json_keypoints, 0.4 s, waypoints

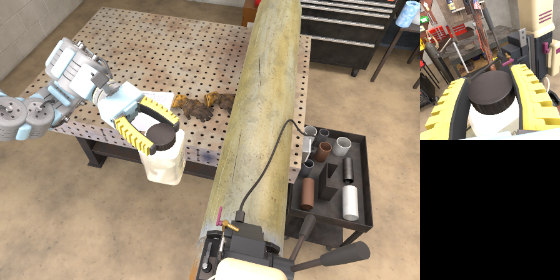R 728 -60 683, 91 -37 -18, -38 -93 0, 52. Camera 899 -376 1129, -15 59 -79, 97 25 0
{"arm": {"points": [618.6, -15.3, 704.1, 741.6, -26.3, 682.8, 714.5, -93.1, 682.8]}}

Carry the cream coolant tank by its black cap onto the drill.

{"arm": {"points": [615.3, -24.5, 714.7, 736.5, -40.3, 693.9, 712.9, -98.2, 693.9]}}
